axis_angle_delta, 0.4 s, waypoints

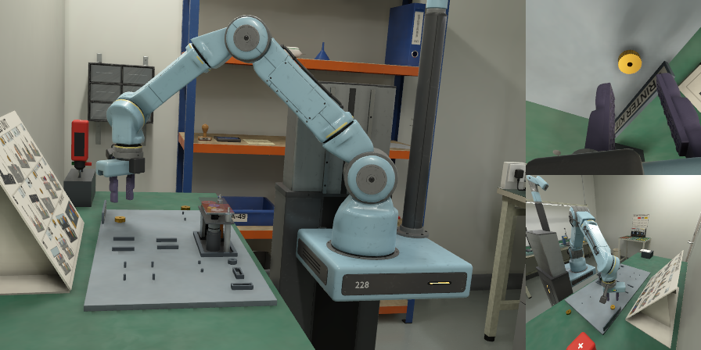R -115 -534 76, 0 1 -100, 63 -78 0, 34. Base. Camera 1244 -527 383, -96 23 -18, 22 97 6

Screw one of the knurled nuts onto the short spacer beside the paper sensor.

position: -0.3 -0.6 -5.1; rotation: -0.21 0.25 0.94 1.0
base: 0.0 0.0 0.0
